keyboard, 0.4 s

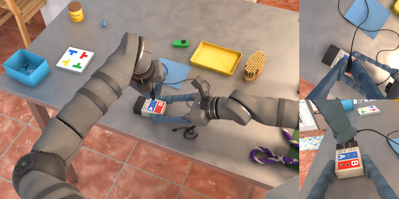R -16 874 659, -86 40 32, 35 0 94, 54. L -37 805 669, 12 94 31, 99 -13 1, 8. Camera 896, -4 78 62, 100 6 0

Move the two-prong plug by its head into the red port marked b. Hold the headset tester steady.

R> r6 s1 i1 q1 x10 L> d3 r3 s5 k10 q34 l5 x8
